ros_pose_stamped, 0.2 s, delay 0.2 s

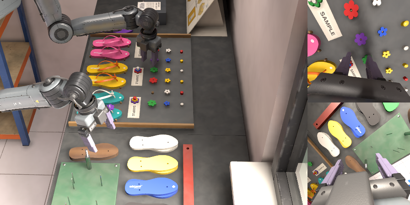R 544 -89 1005, 24 8 -97, 1 -100 -8, 94. L 378 487 856, 0 -1 -100, 100 -3 0, 43. Base. Camera 1195 -847 2080, -37 62 -69, 87 50 -1
right_pose: {position: {x: 0.5442, y: -0.0888, z: 1.0049}, orientation: {x: -0.992, y: 0.000, z: -0.119, w: 0.039}}
right_gripper: {position: 0.0940}
left_pose: {position: {x: 0.3781, y: 0.4872, z: 0.8563}, orientation: {x: 0.719, y: 0.695, z: -0.003, w: 0.002}}
left_gripper: {position: 0.0427}
base: {forward: 0.0000, left: 0.0000, turn_left: 0.000}

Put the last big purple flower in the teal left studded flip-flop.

right_pose: {position: {x: 0.5442, y: -0.0887, z: 1.0049}, orientation: {x: -0.992, y: 0.000, z: -0.118, w: 0.039}}
left_pose: {position: {x: 0.3753, y: 0.5339, z: 0.8524}, orientation: {x: 0.750, y: 0.661, z: -0.002, w: 0.000}}
base: {forward: -0.0001, left: 0.0000, turn_left: 0.000}
